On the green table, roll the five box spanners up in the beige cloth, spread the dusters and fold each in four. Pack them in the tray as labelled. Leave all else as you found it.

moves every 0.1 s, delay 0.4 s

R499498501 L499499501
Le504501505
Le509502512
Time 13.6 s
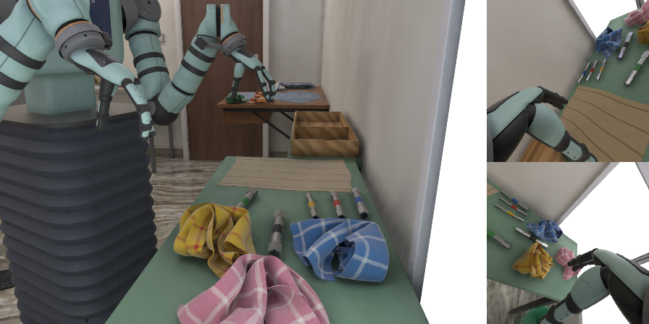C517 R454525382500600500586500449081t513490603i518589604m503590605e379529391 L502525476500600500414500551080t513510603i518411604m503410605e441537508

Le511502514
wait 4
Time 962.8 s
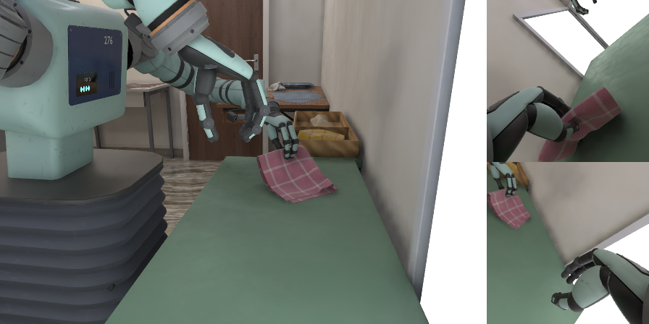C517 R494522360500600500596500527026t512520605i518559605m503559605e420473300 L520558455522590463454543578000t513465603i518453605m504454604e462525550

L493509511496500498500
L494508509
L495506506
L496505504
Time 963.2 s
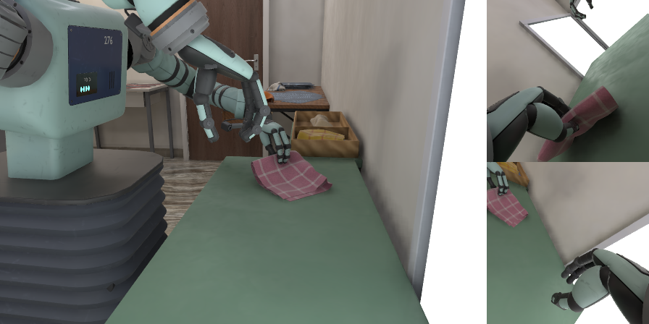C517 R494522360500600500596500527026t512520604i518559605m503559605e420473300 L518562460525588459455548575000t513465603i518453605m504454604e455523554

L497503504
L498501503
hold
hold
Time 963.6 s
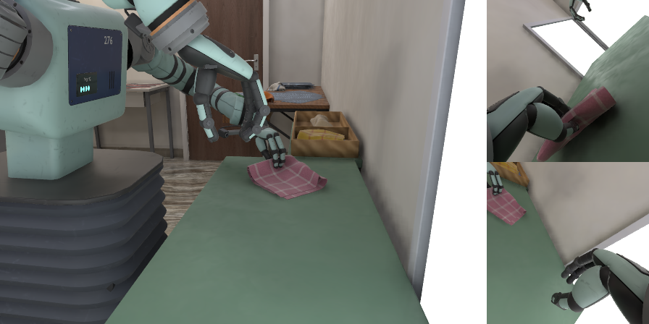C517 R494522360500600500596500527026t512520604i518559605m503558605e420473300 L516565463526587457456550574000t513465603i518453605m504454604e453521556

hold
hold
hold
L499499499
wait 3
L501491497501499501500
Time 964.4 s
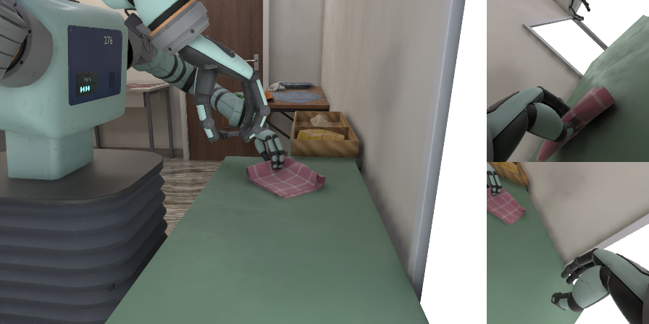C517 R494522360500600500596500527026t512520605i518559605m503559605e420473300 L516566463526587457456550574000t513465603i518453605m504454604e453520557

L504483494503499502500
L505480493504498502500e505509494
L506481493504498502500e507508494
L506481493504498502500
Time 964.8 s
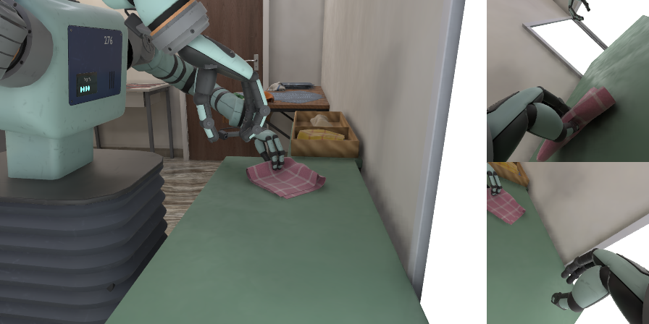C517 R494522360500600500596500527026t512520604i518559605m503559605e420473300 L516565463525587458455549575000t513465603i518453605m504454604e453521556

L505480493504498502500
L505479495504497503500
L506478497505496504500
L506477497506496505500
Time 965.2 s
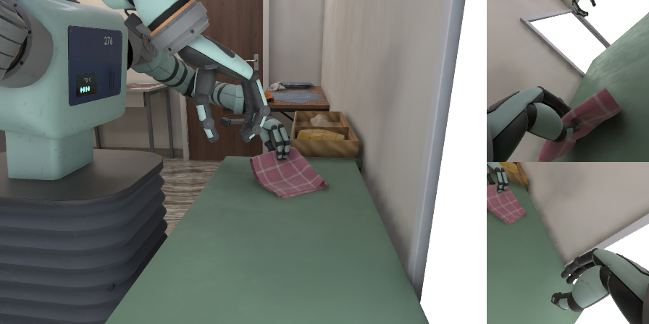C517 R494522360500600500596500527026t512520604i518559605m503559605e420473300 L519557460523590464451543576000t513465603i518453605m504454604e456524554

L506477496507496505500
L506477497507496504500
L506477497506496504500
L506477497506495505500
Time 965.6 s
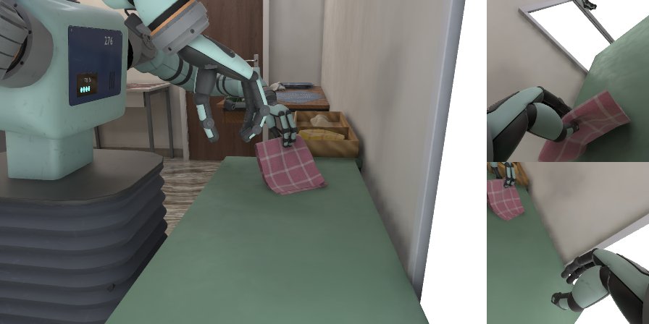C517 R494522360500600500596500527026t512520604i518559605m503558605e420473300 L522548458519594473445533576000t513465603i518453605m504454604e464520552

L506478498506495505500
L506482503504492504500
L506487510502487503500
L507489513501485503500
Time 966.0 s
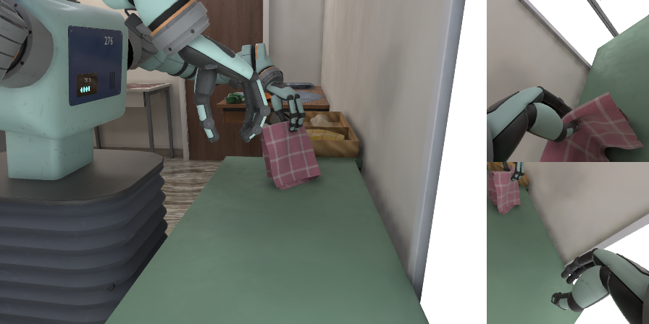C517 R494522360500600500596500527026t512520605i518559605m503559605e420473300 L525539457514598484437521575000t513465603i518453605m504454604e474512548

L507490514501486503500
L507490514502486502500
L507490513502486502500
L507490513502486503500
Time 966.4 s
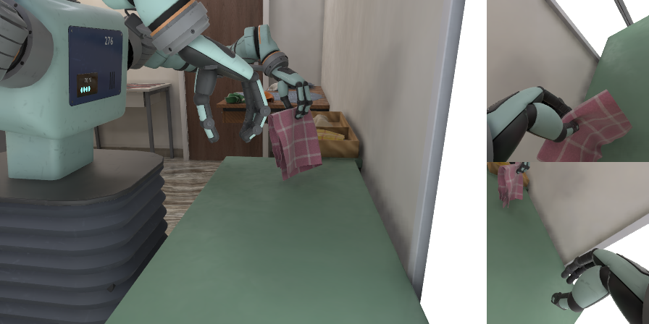C517 R494522360500600500596500527026t512520604i518559605m503559605e420473300 L528532461510599490422514562000t513465603i518453605m504454604e477505547

L507490513501485503500
L507490513501485503500
L506490513502486503500
L507489513502486502500
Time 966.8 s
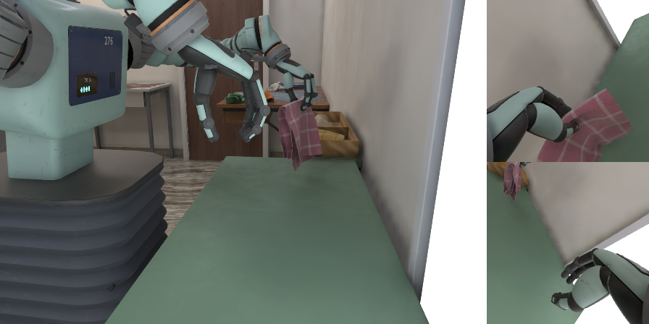C517 R494522360500600500596500527026t512520604i518559605m503559605e420473300 L532528467507600495410509543000t513465603i518453605m504454604e478500547

L507489513502486502500
L507489513502486503500
L507490512501486503500
L503494507501492501500
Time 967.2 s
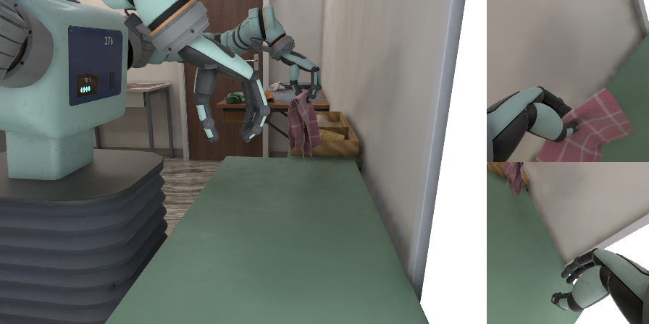C517 R494522360500600500596500527026t512520605i518559605m503559605e420473300 L535525473504600498403504523000t513465603i518453605m504454604e479495547

L500497503
hold
L499498500500500500500
hold
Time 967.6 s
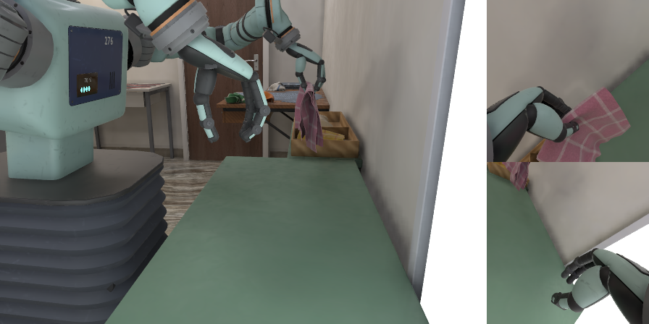C517 R494522360500600500596500527026t512520604i518559605m503558605e420473300 L538522477500600500400500507000t513465603i518453605m504454604e481491545

L499499500
hold
hold
hold
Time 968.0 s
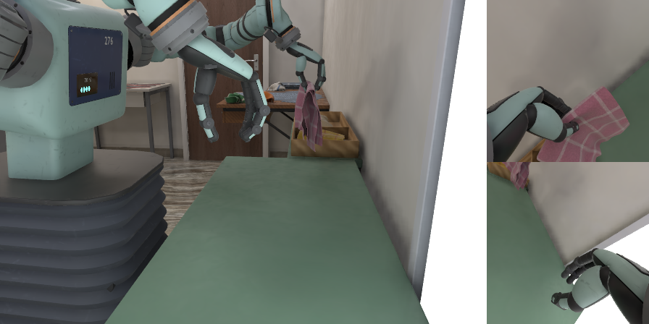C517 R494522360500600500596500527026t512520604i518559605m503558605e420473300 L538522477500600500400500507000t513465603i518453605m504454604e481491545

hold
L503499507499493501500
L507499515499486502500
L508498517499484503500
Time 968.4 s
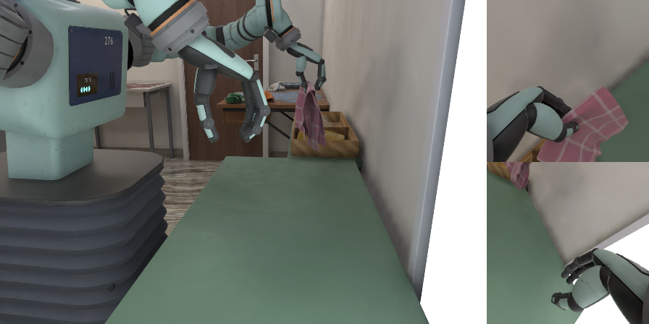C517 R494522360500600500596500527026t512520605i518559605m503558605e420473300 L538522477500600500400500507000t513465603i518453605m504454604e481491545

L508498517499484503500
L508498517499483502500
L508498517500484502500
L508498516500484502500
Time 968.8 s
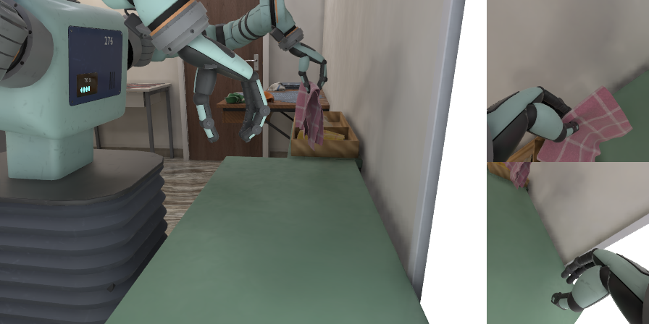C517 R494522360500600500596500527026t512520604i518559605m503559605e420473300 L540522482497600498400497491000t513465603i518453605m504453604e481489545

L508499516499484502500
L509498517499484503500
L509498517500484503500
L508498517500484502500
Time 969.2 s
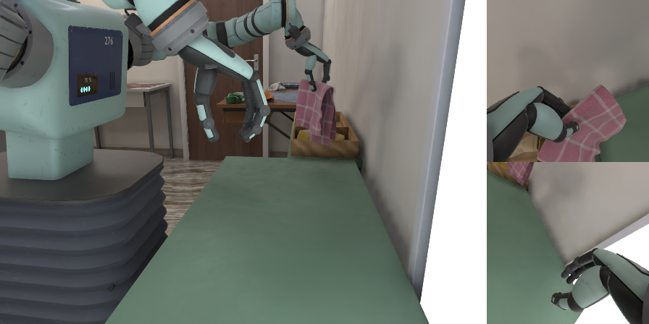C517 R494522360500600500596500527026t512520605i518559605m503558605e420473300 L544522490494600496406493466000t513465603i518453605m504453604e482487545

L508498517499484502500
L508498517499484502500
L507498516499484502500
L506500514499485501500
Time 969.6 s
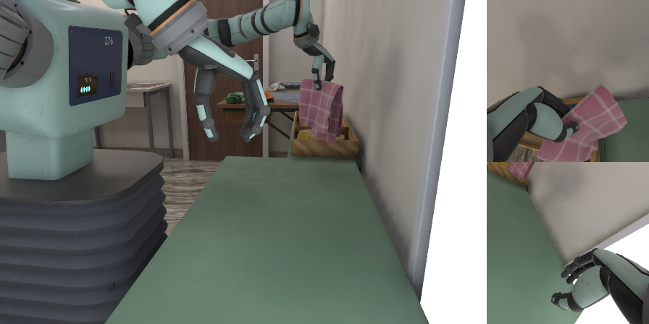C517 R494522360500600500596500527026t512520605i518559605m503559605e420473300 L549522497491599493418489444000t513465603i518453605m504453604e483485543

L505501511499485501500
L504500510499485501500
L503500511499485501500
L503500511499485500500
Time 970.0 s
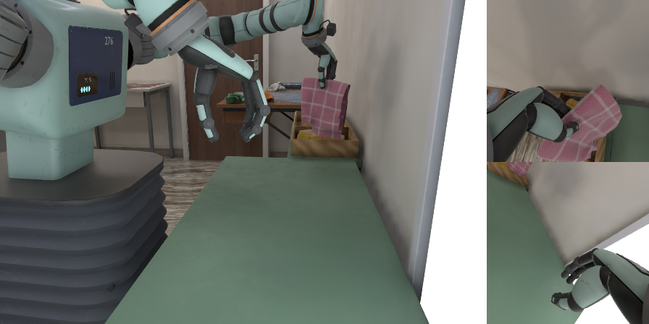C517 R494522360500600500596500527026t512520605i518559605m503559605e420473300 L552522504490599488434485426000t513465603i518453605m504453604e485484541

L503501511499486500500
L504501511499486501500
L504501511499485501500
L503501511499485500500
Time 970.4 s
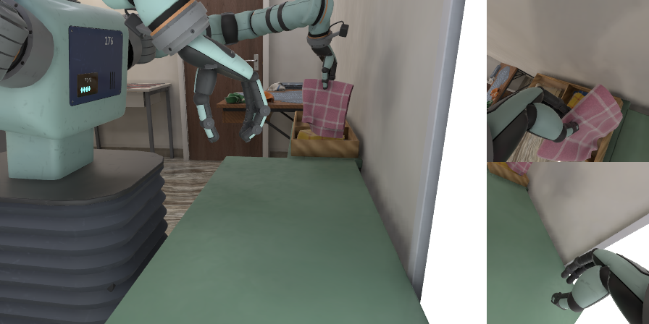C517 R494522360500600500596500527026t512520605i518559605m503559605e420473300 L555523509492598484456482412000t513465603i518453605m504453604e486482539

L503500510499487500500
L501499506499492500500
hold
hold
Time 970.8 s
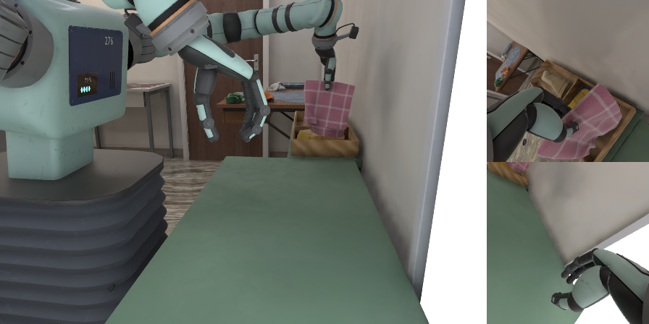C517 R494522360500600500596500527026t512520605i518559605m503559605e420473300 L557524513495598481475480405000t513465603i518453605m504453604e488481537

L499499500
hold
hold
hold
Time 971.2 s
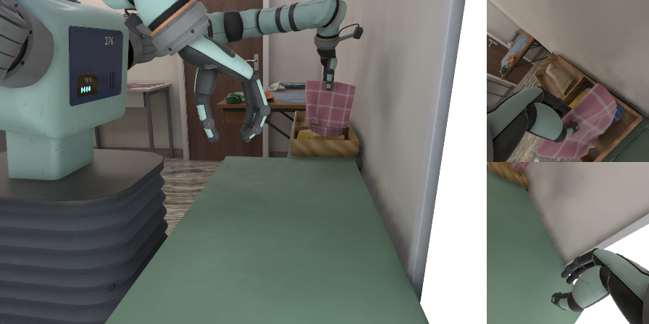C517 R494522360500600500596500527026t512520604i518559605m503559605e420473300 L558524515496598479482479404000t513465603i518453605m504453604e489481537

hold
hold
hold
hold
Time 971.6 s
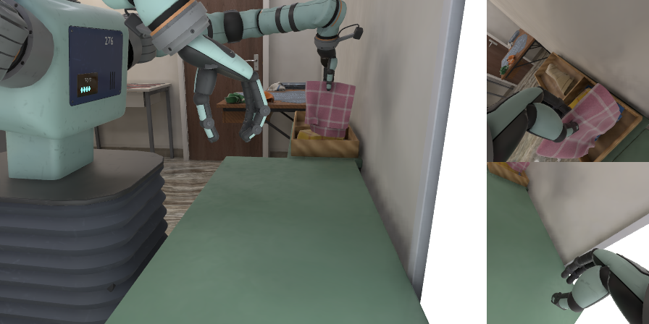C517 R494522360500600500596500527026t512520604i518559605m503558605e420473300 L558524515496598479481479404000t513465603i518453605m504453604e489481537

hold
hold
hold
hold
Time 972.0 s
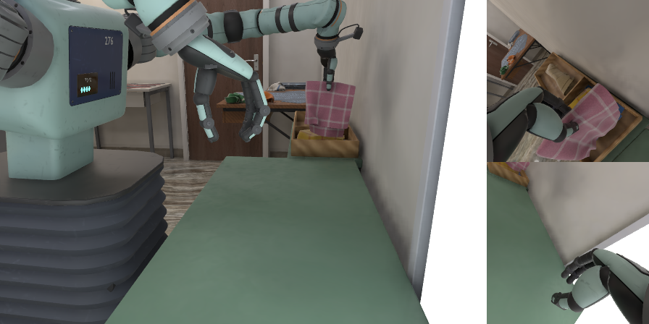C517 R494522360500600500596500527026t512520604i518559605m503559605e420473300 L558524515496598479481479404000t513465603i518453605m504453604e489481537

hold
hold
hold
hold
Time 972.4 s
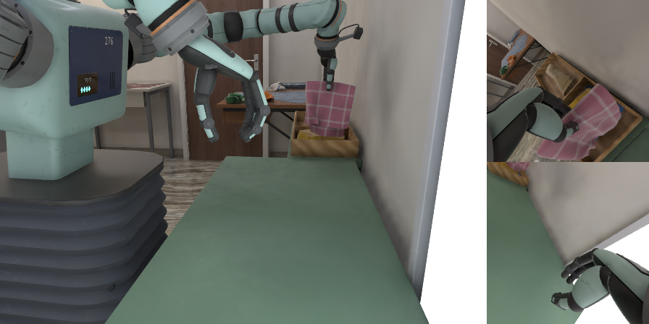C517 R494522360500600500596500527026t512520604i518559605m503559605e420473300 L558524515496598479481479404000t513465603i518453605m504453604e489481537

hold
hold
hold
hold
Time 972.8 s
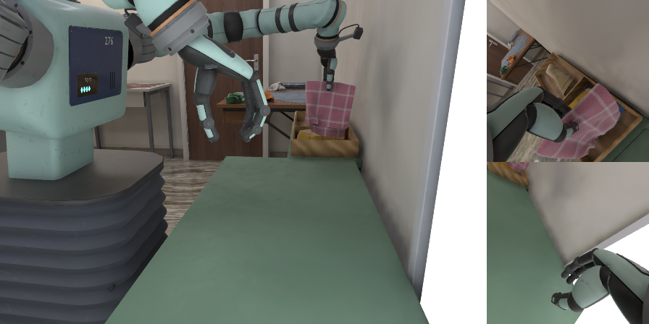C517 R494522360500600500596500527026t512520604i518559605m503559605e420473300 L558524515496598479481479404000t513465603i518453605m504453604e489481537

hold
hold
hold
hold
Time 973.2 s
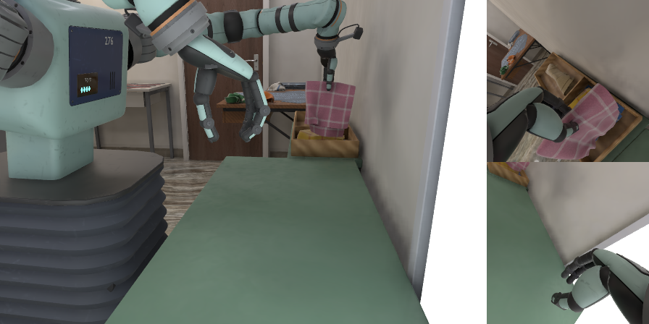C517 R494522360500600500596500527026t512520605i518559605m503558605e420473300 L558524515496598479481479404000t513465603i518453605m504453604e489481537

L498498499
L497499493498501501500
L495500486497503501500e503505497
L494501482497504500500
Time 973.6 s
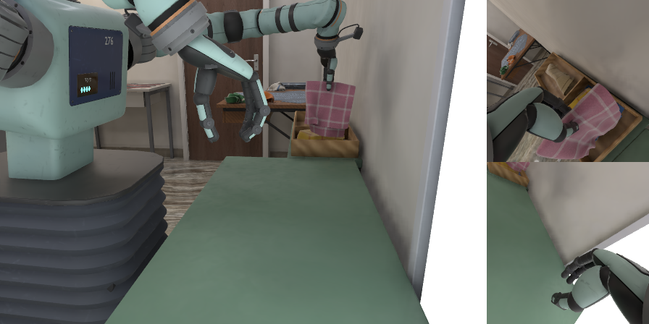C517 R494522360500600500596500527026t512520604i518559605m503558605e420473300 L558524515496598479481479404000t513465603i518453605m504453604e489481537

L494501482496504501500
L494500483496504501500
L494501483496504501500
L495505486
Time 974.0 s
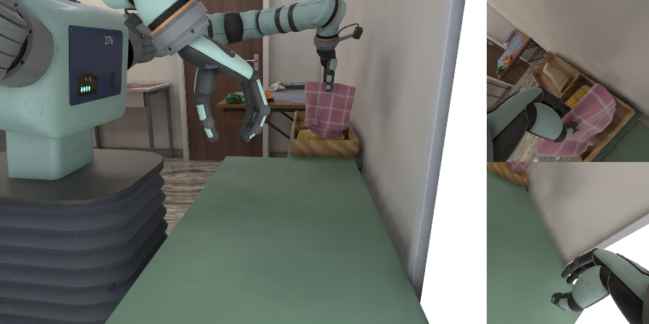C517 R494522360500600500596500527026t512520605i518559605m503559605e420473300 L556525508494597476477475406000t513465603i518453605m504453604e489482536

L497508491498501500500
L498509493498501500500
L498510492498501501500
L497510492
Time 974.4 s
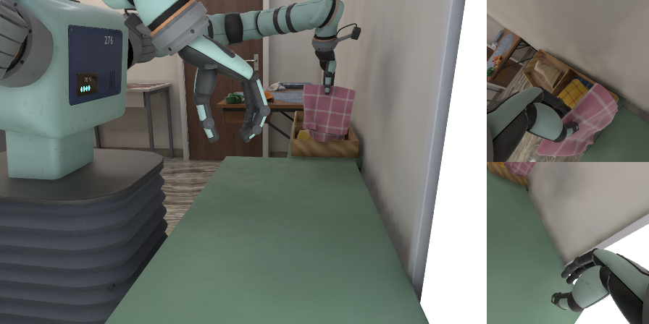C517 R494522360500600500596500527026t512520604i518559605m503559605e420473300 L554527502492596472474470408000t513465603i518453605m504453604e490483536

L498509494498500500500
L499507501
L500506510499499500500
L501506513499498500500
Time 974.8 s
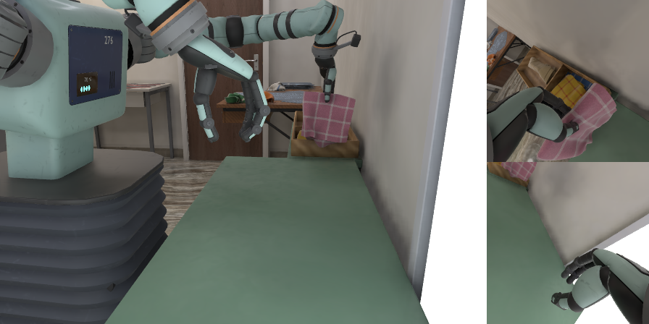C517 R494522360500600500596500527026t512520604i518559605m503559605e420473300 L553532498490595470473468409000t513465603i518453605m504453604e491485535

L501506513499497500500
L501503513
L500500513499498500500
L500500512
